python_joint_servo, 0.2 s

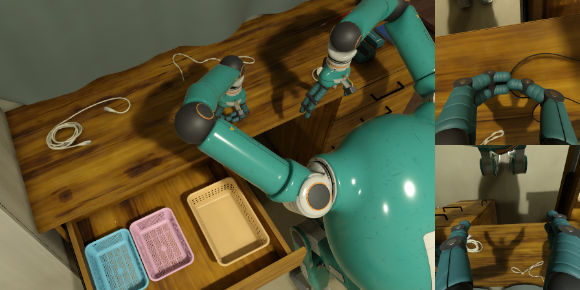R joints 145 40 -57 118 -59 102 -153, 304 17 286, 0 0 -100, 0 100 0, 126, tips 0 -75 146, 12 74 147, -12 74 147. L joints -12 141 49 109 -62 68 130, 482 231 136, 0 0 -100, 19 98 0, 0, tips 0 8 130, 12 -4 131, -12 -4 131. Torso joints 232. Camera -226 614 1159, 52 -24 -82, -46 -89 -4
right.servo_j([2.533, 0.696, -0.994, 2.054, -1.024, 1.774, -2.670])
right.gripper.move(0.126)
right.move_thumb(0.000, -0.075, 0.146)
right.move_index(0.012, 0.074, 0.147)
right.move_middle(-0.012, 0.074, 0.147)
left.servo_j([-0.217, 2.460, 0.850, 1.909, -1.075, 1.191, 2.267])
left.gripper.move(0.000)
left.move_thumb(0.000, 0.008, 0.130)
left.move_index(0.012, -0.004, 0.131)
left.move_middle(-0.012, -0.004, 0.131)
torso.move(0.232)

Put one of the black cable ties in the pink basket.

left.servo_j([-0.199, 2.458, 0.855, 1.900, -1.061, 1.214, 2.260])
left.move_thumb(0.000, 0.004, 0.127)
left.move_index(0.012, -0.001, 0.129)
left.move_middle(-0.012, -0.001, 0.129)
